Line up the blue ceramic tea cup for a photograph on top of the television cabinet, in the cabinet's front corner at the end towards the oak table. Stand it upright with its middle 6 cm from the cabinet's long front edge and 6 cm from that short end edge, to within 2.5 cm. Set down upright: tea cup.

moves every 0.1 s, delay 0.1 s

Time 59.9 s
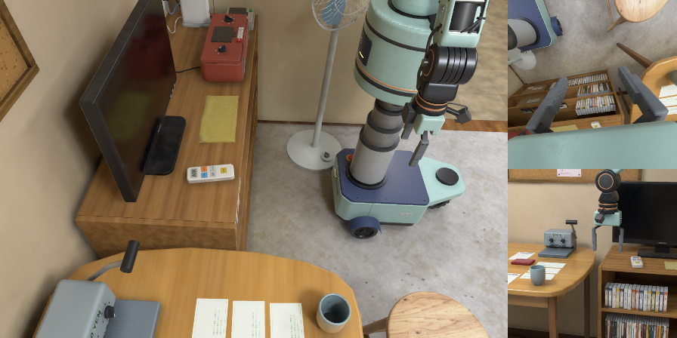C549 R592660401500600500494500400080e600522454

hold
R500501500
R500506500e500506500
R500513500e500514500
R500521500e500522500
R501528500e500527499
R501532500e500530497
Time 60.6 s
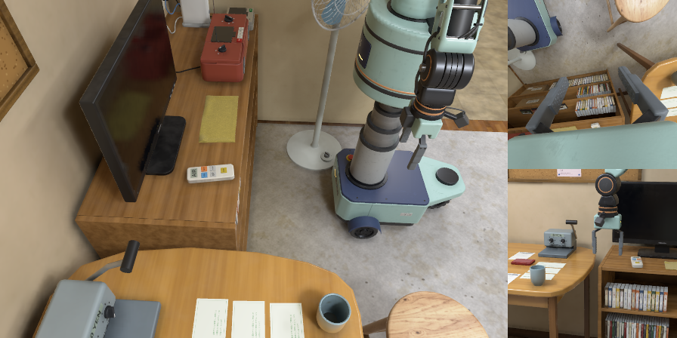C549 R592664401500600500494500400080e600525454

R500531500e500529498
R500528500e500527499
R500526500e500526500
R500526501e500526500
R500525500e500525501
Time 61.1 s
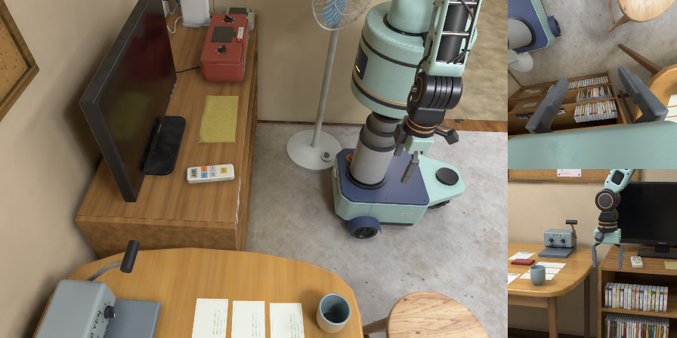C549 R592677401500600500494500400080e600538453

R500524500e500525501
R500524500e500525501
R500526500e500526500
R500527500e500527500
R501527500e500527500
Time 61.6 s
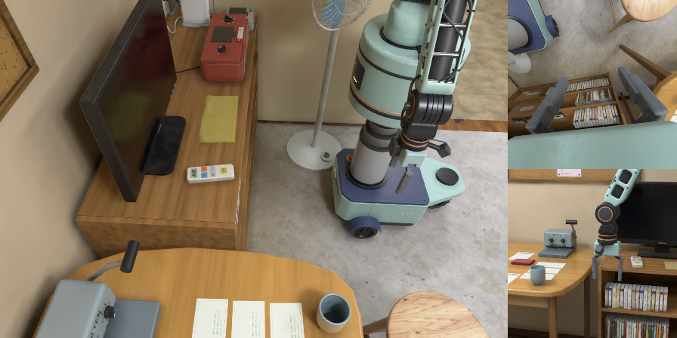C549 R592688401500600500494500400080e600549453

R501526500e500526501
R500524500e500525502
R500519501e501522504
R500513501e501515503
Re500507502
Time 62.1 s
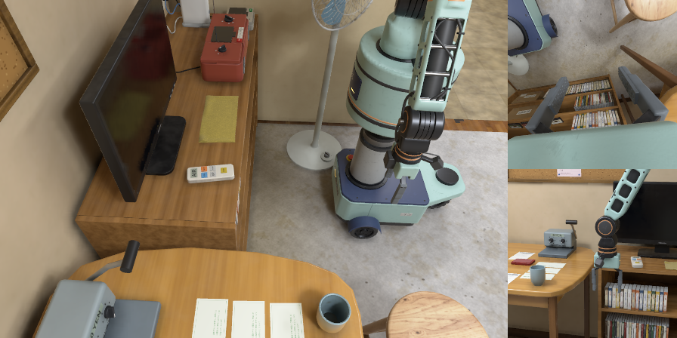C549 R592699401500600500494500400080e600560453

hold
hold
hold
hold
R500500500
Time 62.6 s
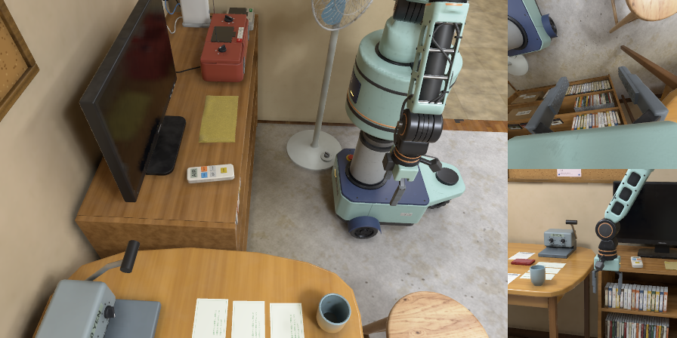C549 R593700402500600500494500400080e600561454

R498499497500499501500
R494498491499496502500
R488496482497492505500
R481494472495488508500
R475492463493484510500
R471490456493482511500
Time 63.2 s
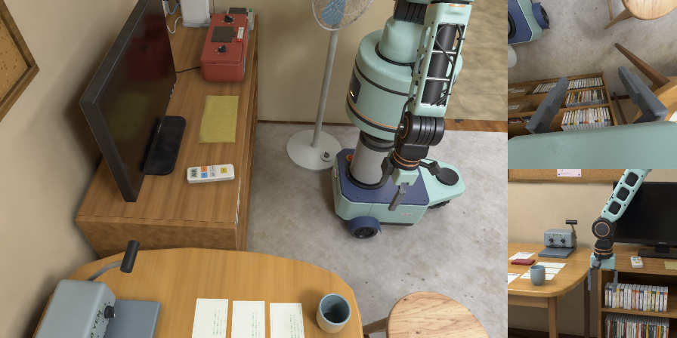C549 R588699395494600496504496400080e601562453

R468489452493481512500
R467489450493481512500
R467488449492481512500
R467488449492481512500
R467488449492481512500
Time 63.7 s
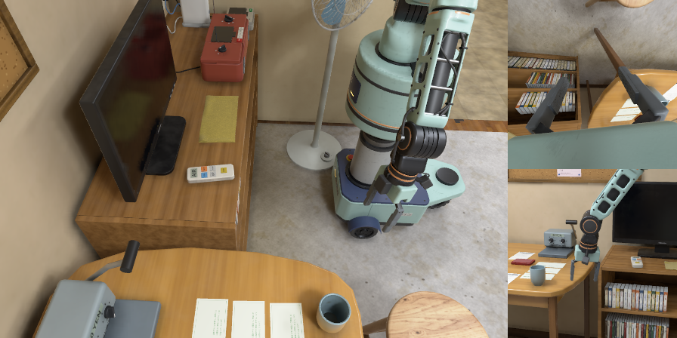C549 R575695375481597482532489406080e602567449

R467488449492481512500
R467489449492481512500
R468490448492481512500
R468492448492481512500
R468494448493481512500
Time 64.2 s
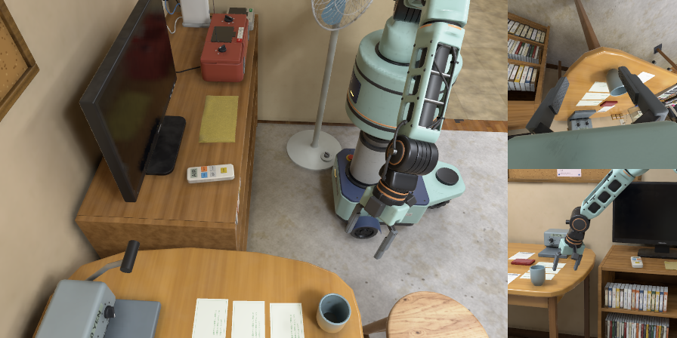C549 R561690353472590465559488420080e598575444

R469496448492481512500
R470499447492481512500
R472502450492481512500
R475506455492481512500
R480507463492482512500
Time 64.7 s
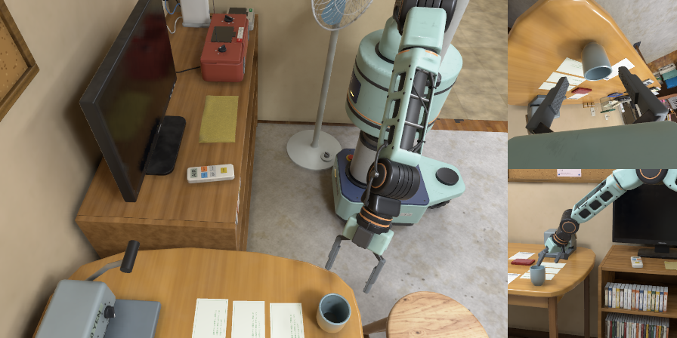C549 R548689331469580448580493441080e590590439

R487507473493483510500
R493505482494486508500
R496503490496491505500
R498502495497495503500
hold
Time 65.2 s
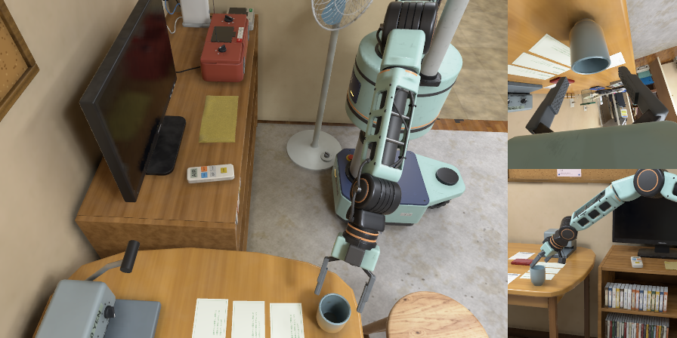C549 R543692321472572436591500459080e584601438

hold
hold
R499506498
R498513495
R496522491
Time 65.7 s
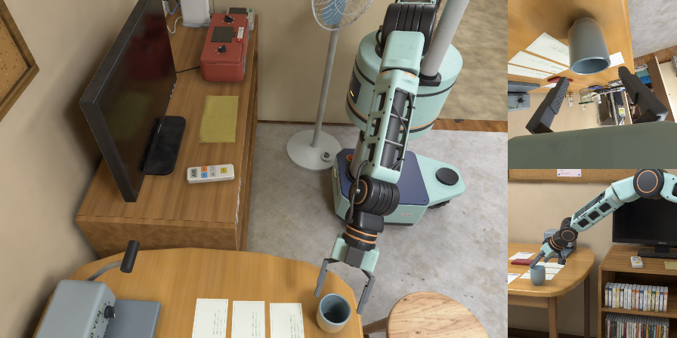C549 R543693320472571435592500460080e584602438

R495527488
R495528487
R495527488
R496521491
R496514494
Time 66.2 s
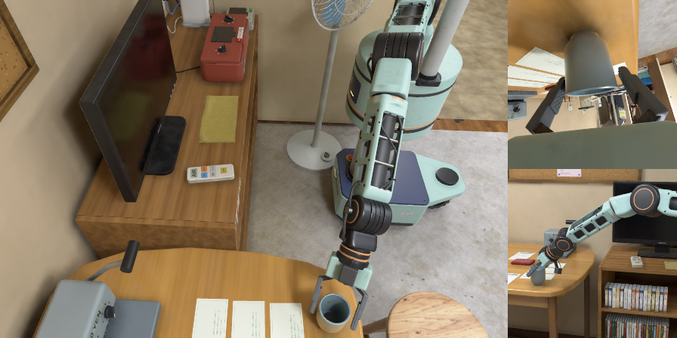C549 R541704316472571435592500460080e582617436

hold
R499502499
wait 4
R501499500
hold
hold
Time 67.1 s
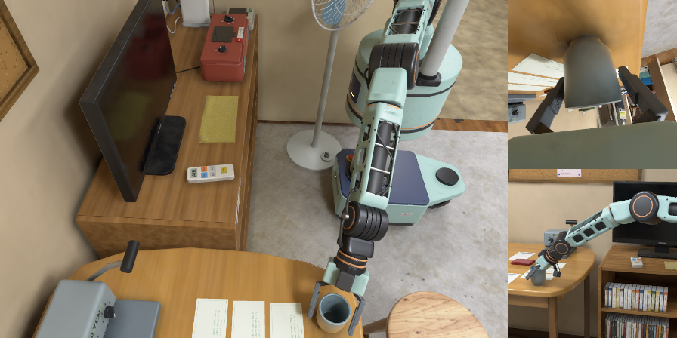C549 R540707314472571435592500460080e582623435

R501499500500500501472
hold
hold
hold
hold
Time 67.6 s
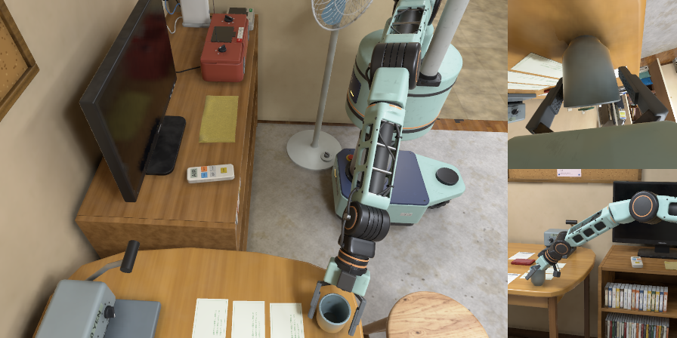C549 R541707314471571435592500460076e582623435

hold
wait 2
R500494500
R500487500
R499476500
R499468502
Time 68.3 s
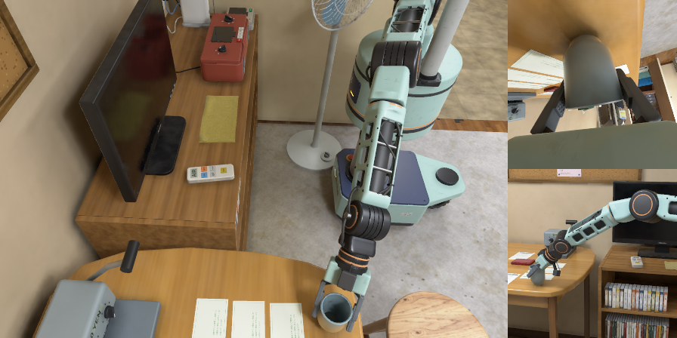C549 R540704314471570435592500460065e582622435

R496462505
R492461509
R488468513
R487478515
R491489511
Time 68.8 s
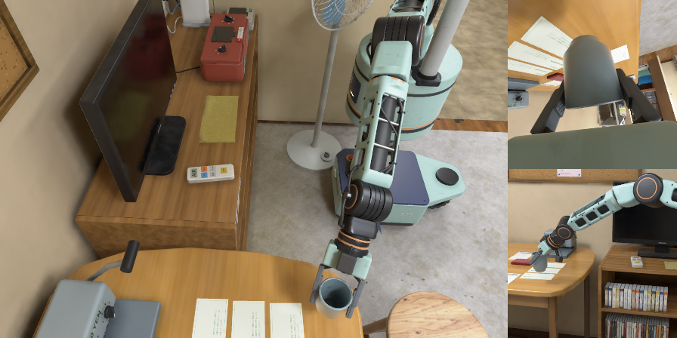C549 R538690317471570435592500460065e580609438

hold
R499499502
hold
hold
R494498507
R488499514
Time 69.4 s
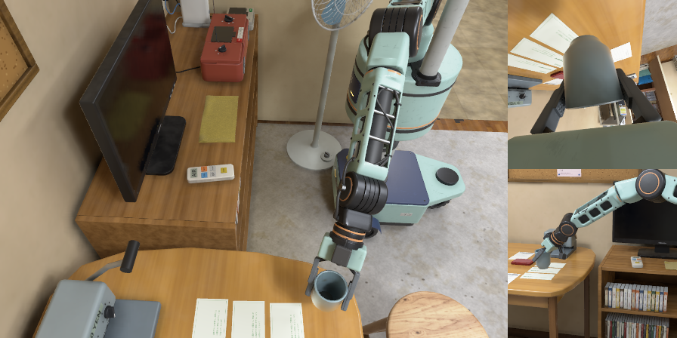C549 R536689320471571435592500460065e578605440

R477498525
R470500533
R463499541
R459499546
R456499548
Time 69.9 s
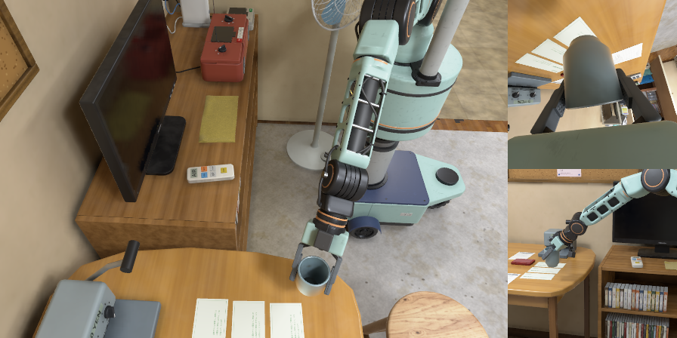C549 R526689330471570435592500460065e572598445

R456500549
R455499549
R456499549
R455499549
R455499549
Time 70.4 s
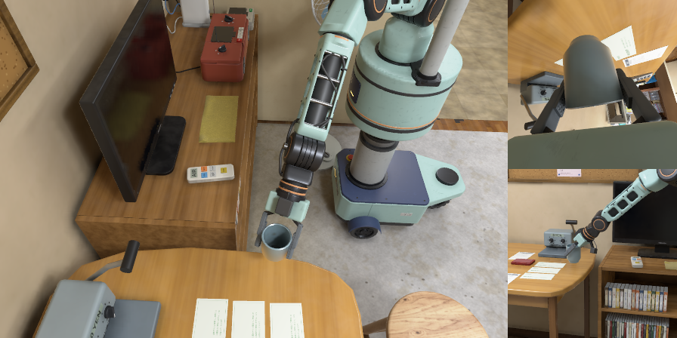C549 R508689350471570435592500460065e557592460

R456499549
R456499549
R456499549e461513556
R455500549e462518558
R456504548e465524556
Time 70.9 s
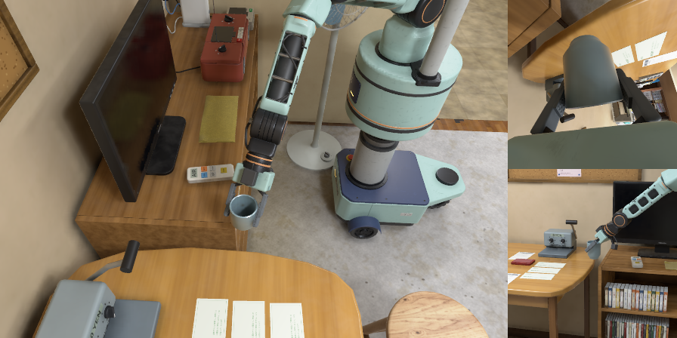C549 R489689371471571435592501460065e541593480

R459509545e471526549
R468519535e479528535
R478527524
R489528512
R496524505
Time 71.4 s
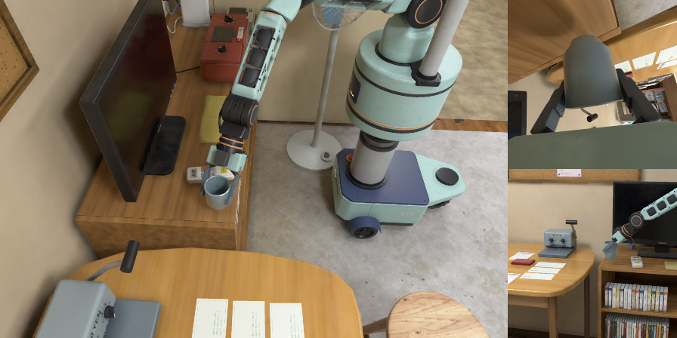C549 R473694388472571435592500460065e530604498

R499516502
R500511501
R500506500
hold
hold
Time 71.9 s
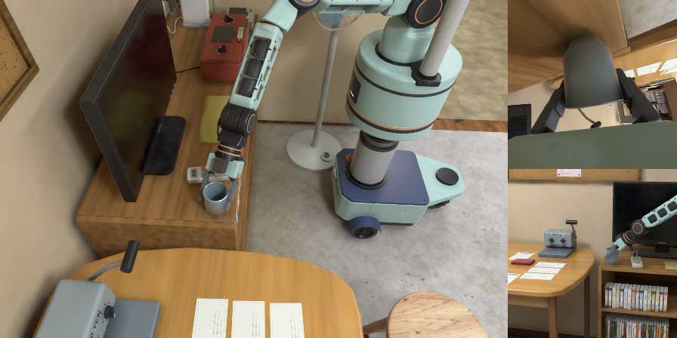C549 R472702389472570435592500460065e529609498

R501501500500500500514
hold
hold
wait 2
R500499500
R500498501
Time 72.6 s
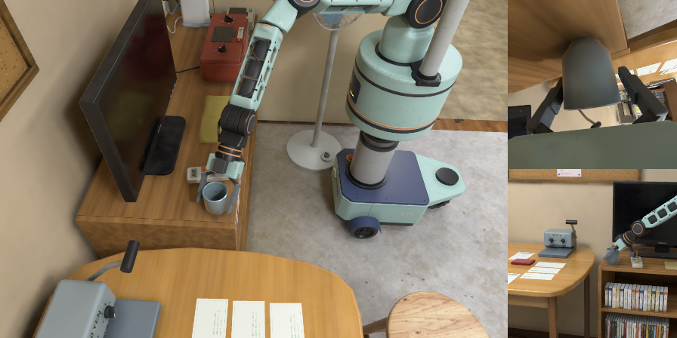C549 R472702389472570435592500460079e529609498

R501493503
R503486506
R505474512
R507465516
R510458521
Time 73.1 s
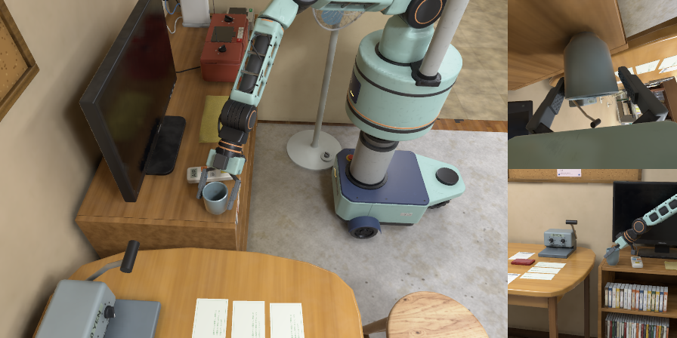C549 R472698391471570435592500460079e529605500

R512454523
R516455525
R520458526
R523467524
R523476522
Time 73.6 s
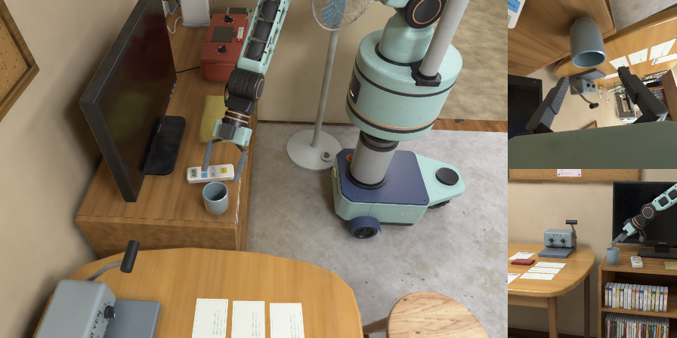C549 R478680400471570435592500460079e533586509

R518485516
R512491510
R506495505
hold
hold
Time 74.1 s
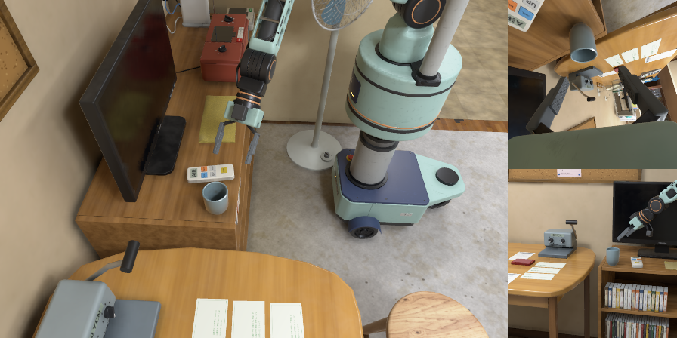C549 R485673407471570435592500460079e538574513

hold
hold
hold
hold
hold
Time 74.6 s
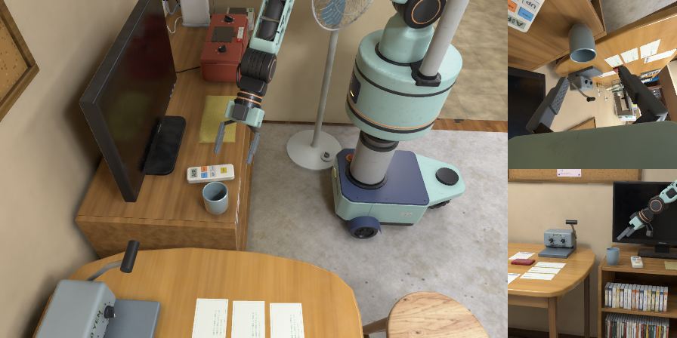C549 R485673407472570435592500460079e538574513

hold
hold
hold
hold
hold
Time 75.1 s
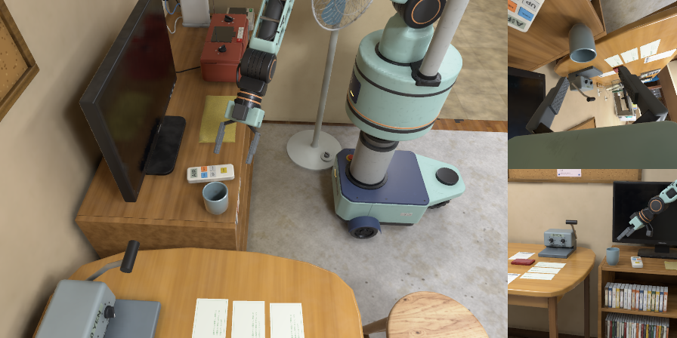C549 R485673407472570435592500460079e538574513

done
